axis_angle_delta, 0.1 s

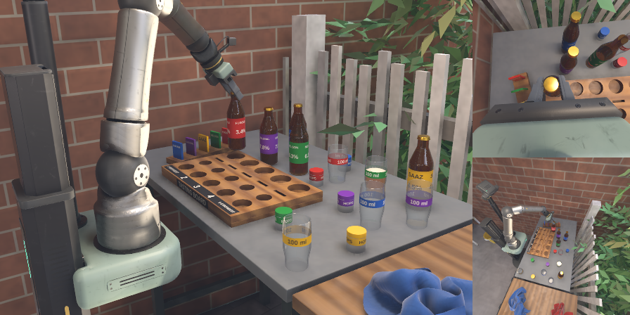R 514 315 229, 58 1 -82, 1 -100 0, 30. Base. Camera -236 -1000 522, 47 83 -32, 86 -50 -3

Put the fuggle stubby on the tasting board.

position: -1.3 -1.2 -0.8; rotation: -0.65 0.10 -0.76 0.7; gripper: 2.0
